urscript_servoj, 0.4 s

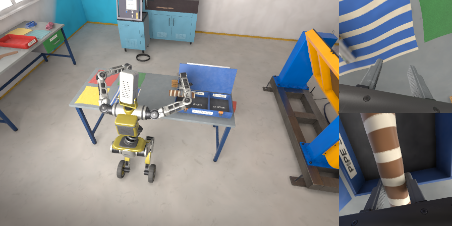R joints 137 67 -120 88 -73 105 108, 415 -422 142, 0 0 -100, -100 0 0, 37. L joints 129 21 -125 77 -43 77 95, 503 98 123, 0 -17 -99, 81 -57 10, 50. Torso joints 230. Base. Camera -1032 -460 1386, 68 7 -73, 13 -99 2
servoj([2.3985, 1.1758, -2.1014, 1.5403, -1.2814, 1.8280, 1.8894]) # right
rq_move(170) # right
servoj([2.2433, 0.3646, -2.1817, 1.3357, -0.7517, 1.3367, 1.6541]) # left
rq_move(139) # left
set_torso([0.230])
set_base([0.000, 0.000, 0.0000])

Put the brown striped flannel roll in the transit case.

servoj([2.3712, 1.1906, -2.1245, 1.3046, -1.3608, 1.8403, 1.6424]) # right
rq_move(184) # right
servoj([2.2416, 0.3659, -2.1834, 1.3402, -0.7537, 1.3317, 1.6552]) # left
set_torso([0.232])
